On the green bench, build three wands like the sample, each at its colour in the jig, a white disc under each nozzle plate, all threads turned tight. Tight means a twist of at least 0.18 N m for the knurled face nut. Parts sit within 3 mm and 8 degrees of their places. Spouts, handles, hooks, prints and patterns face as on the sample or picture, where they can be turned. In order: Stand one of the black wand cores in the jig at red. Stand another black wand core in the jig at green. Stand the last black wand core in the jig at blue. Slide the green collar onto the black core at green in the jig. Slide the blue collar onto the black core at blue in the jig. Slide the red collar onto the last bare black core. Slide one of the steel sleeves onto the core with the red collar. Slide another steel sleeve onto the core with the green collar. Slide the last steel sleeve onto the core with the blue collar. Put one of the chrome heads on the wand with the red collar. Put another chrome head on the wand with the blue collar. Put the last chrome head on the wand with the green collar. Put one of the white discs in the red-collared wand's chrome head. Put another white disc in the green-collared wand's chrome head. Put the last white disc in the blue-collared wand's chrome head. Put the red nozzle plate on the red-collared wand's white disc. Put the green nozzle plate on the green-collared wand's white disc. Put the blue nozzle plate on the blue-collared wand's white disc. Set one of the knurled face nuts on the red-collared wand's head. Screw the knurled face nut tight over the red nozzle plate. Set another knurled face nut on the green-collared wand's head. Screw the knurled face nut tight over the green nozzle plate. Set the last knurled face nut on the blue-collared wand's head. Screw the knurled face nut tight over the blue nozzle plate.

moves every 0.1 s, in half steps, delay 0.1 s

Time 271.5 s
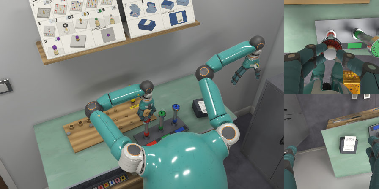C542 R639744549500600500404500473126t500425646i512574647m488574647e576720530 L502795527500600503594499533017t500517645i512483646m488483646e434751496

L500502500499604502500t500487495i500510496m500512496
L500502500501604503500t500486494i500511496e499490497
L498502499501604503500e498478493
L498502499501604503500
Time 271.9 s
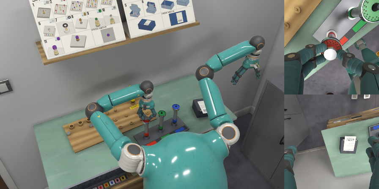C542 R639744549500600500404500473126t500425646i512574647m488574647e576720530 L502795526500600502594501467017t500517645i512483646m488483646e435752496

L500502500499602502500
L500502500499604502500t500491497i500507498m500509497
L499502502501604503500t500489496i500508497m500511496
L498502499501604503500t500488496i500510497m500512496e497486497
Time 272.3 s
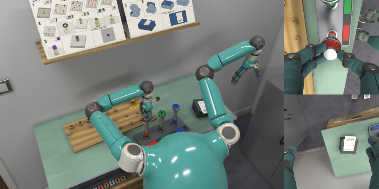C542 R639744549500600500404500473126t500425646i512574647m488574647e576720530 L502795526500600502535502407017t500517645i512483646m488483647e435753496

L498500499499602502500t500486494i500511496m500513495
L500502500499604502500e500496500
L500502500501604503500
L500500500501604503500
